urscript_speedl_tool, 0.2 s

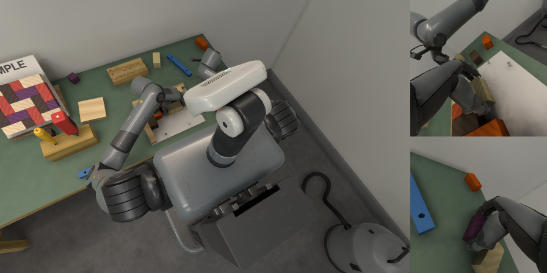R 110 875 778, 1 100 4, 24 -4 97, 70, tips 16 4 124, 28 90 125, 6 91 125, -13 40 66. L -58 860 523, 3 100 2, -87 4 -49, 69, tips 17 -4 124, 27 -90 125, 6 -90 125, -13 -42 56. Base. Camera 905, 9 91 40, 99 -10 0

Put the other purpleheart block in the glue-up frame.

speedl(in_tool([-0.001, 0.000, -0.008, 0.00, 0.00, 0.00]), a=5) # right
rq_move(112) # right
set_thumb([-0.001, 0.029, -0.001]) # right
set_index([0.001, -0.019, 0.005]) # right
set_middle([0.000, -0.011, 0.000]) # right
set_ring([0.000, 0.000, -0.005]) # right
speedl(in_tool([-0.005, -0.003, 0.007, 0.00, 0.00, 0.00]), a=5) # left
rq_move(63) # left
set_thumb([-0.001, 0.011, -0.001]) # left
set_index([0.000, -0.008, 0.000]) # left
set_middle([0.000, -0.008, 0.000]) # left
set_ring([0.000, 0.002, 0.006]) # left
set_base([0.000, 0.000, 0.00])
